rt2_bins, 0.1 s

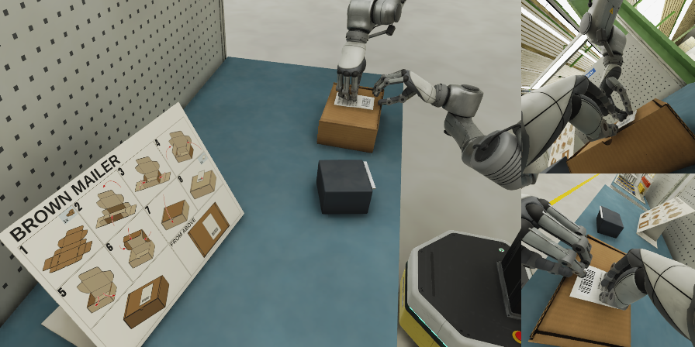R 595 -26 947, -10 -7 -99, 20 98 -8, 11, tips 16 37 134, 25 65 136, 6 64 136, -11 65 131. L 519 -16 962, 85 8 -53, -52 -4 -85, 24, tips 15 -27 135, 25 -67 136, 7 -67 135, -11 -68 131. Base. Camera 556 1108 1540, 22 -74 -63, -96 -28 0

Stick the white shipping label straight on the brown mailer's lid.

0 128 128 128 128 128 128 208 128 128 128 128 128 127 128 128 128 128 128 128 128 128 128 128 128 128 194 128 127 127 128 128 128 128 128 128 128 128 128 128 128 128
